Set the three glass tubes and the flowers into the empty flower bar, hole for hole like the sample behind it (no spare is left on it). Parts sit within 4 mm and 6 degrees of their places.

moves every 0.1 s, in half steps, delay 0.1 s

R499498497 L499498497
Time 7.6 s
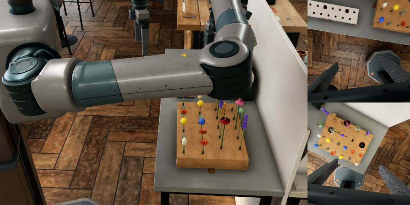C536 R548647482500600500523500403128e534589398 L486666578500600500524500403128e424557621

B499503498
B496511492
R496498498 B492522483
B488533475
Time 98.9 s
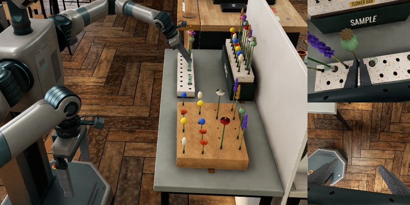C536 R442692420500600500483500401128e376646371 L547721645554584497492501400006e439658694

hold
hold
hold
hold
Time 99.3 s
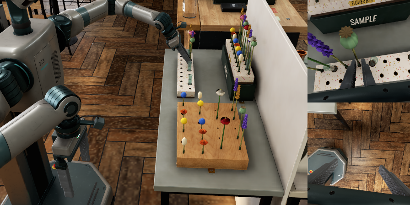C536 R442692420500600500483500401128e376646371 L547721644554584497492501400017e439658694

hold
hold
L479490503
L460480500
L446470487
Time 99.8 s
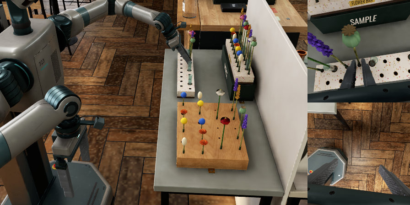C536 R442692420500600500483500401128e376646371 L546721645554584497492502400017e439658694

L445464462
L456460422
L469458382e554500477
L486458353e590504457
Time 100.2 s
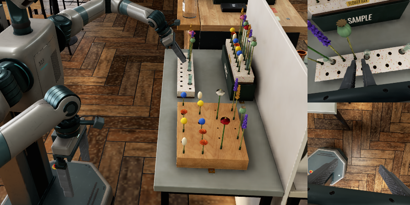C536 R442692420500600500483500401128e376646371 L538716640555584497493502400017e435657695

L495460339498500499500e612502439
L502464334499500497500
L505466331
L508470330500500496500
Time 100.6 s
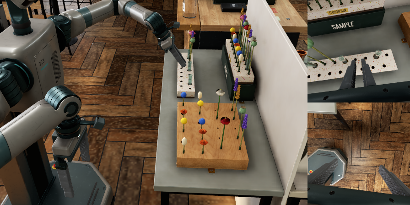C536 R442692420500600500483500401128e377646371 L537710616555584497493501400017e451657687

L511472329498500495500
L511474329499500493500e624502378
L513476328499500493500
L513478328499500493500
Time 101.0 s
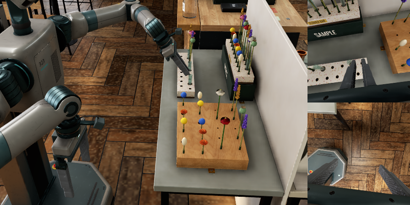C536 R442692420500600500483500401128e377646371 L538706589557582497493501400017e472659670

L513480328499500493500
L513480328497500492500e590498344
L513480328
L515482329498502495500
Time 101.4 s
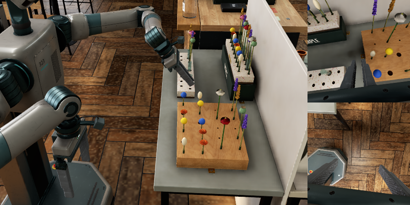C536 R442692420500600500483500401128e376646371 L541703561560580497493501400017e489659647

L515484329498502495500
L517486330499502493500e545496332
L517486330e534492332
L517486330498500495500e523488331
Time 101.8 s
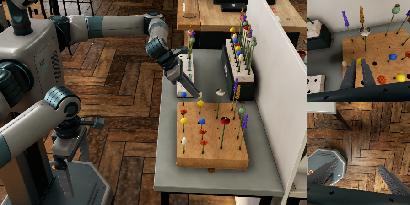C536 R442692420500600500483500401128e376646371 L544701534562578496493501400017e498658621

L519488331498500495500e512488330
L520490332
L524496338
L528502353
